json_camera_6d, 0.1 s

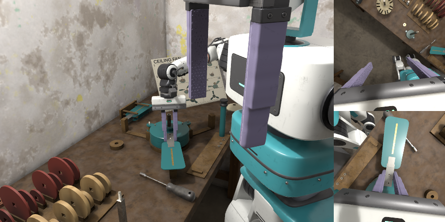R 14 106 1077, 4 97 22, -100 5 -3, 27. L 64 -4 330, 3 91 41, -30 -39 87, 128. Base. Camera 626, -3 -91 -41
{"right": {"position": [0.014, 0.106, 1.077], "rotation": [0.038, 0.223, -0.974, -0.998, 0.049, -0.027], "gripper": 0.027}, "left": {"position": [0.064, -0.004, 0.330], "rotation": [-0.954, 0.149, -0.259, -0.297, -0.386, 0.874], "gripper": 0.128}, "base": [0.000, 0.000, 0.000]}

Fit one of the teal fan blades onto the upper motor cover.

{"right": {"position": [0.013, 0.103, 1.076], "rotation": [0.037, 0.217, -0.975, -0.999, 0.043, -0.029], "gripper": 0.012}, "left": {"position": [0.064, -0.004, 0.330], "rotation": [-0.954, 0.149, -0.258, -0.297, -0.385, 0.874], "gripper": 0.128}, "base": [0.000, 0.000, 0.000]}
